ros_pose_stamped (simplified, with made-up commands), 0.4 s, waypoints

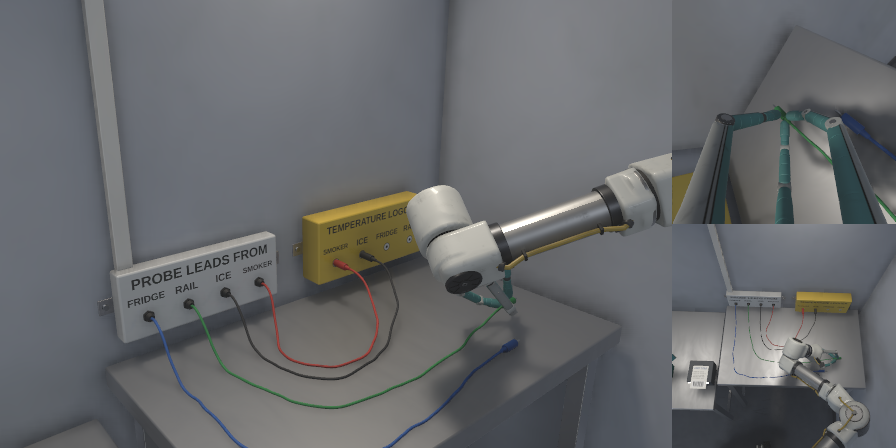R 567 -582 945, -2 -74 -67, 2 67 -74, 9, tips 0 -12 199, 7 6 202, -8 6 202. Base. Camera 170 302 1395, 63 -71 -32, -75 -66 0
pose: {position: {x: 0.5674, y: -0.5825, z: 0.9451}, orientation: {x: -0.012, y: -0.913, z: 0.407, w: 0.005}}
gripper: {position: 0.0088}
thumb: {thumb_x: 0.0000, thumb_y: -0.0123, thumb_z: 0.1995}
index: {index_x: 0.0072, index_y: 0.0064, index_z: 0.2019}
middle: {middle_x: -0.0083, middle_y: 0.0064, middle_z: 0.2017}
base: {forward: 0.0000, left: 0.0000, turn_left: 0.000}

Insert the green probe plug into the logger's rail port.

pose: {position: {x: 0.6126, y: -0.6018, z: 0.9989}, orientation: {x: 0.217, y: -0.887, z: 0.395, w: -0.098}}
gripper: {position: 0.0000}
thumb: {thumb_x: 0.0000, thumb_y: -0.0125, thumb_z: 0.1996}
index: {index_x: -0.0006, index_y: 0.0058, index_z: 0.1996}
middle: {middle_x: -0.0005, middle_y: 0.0058, middle_z: 0.1995}
base: {forward: 0.0000, left: 0.0002, turn_left: 0.000}
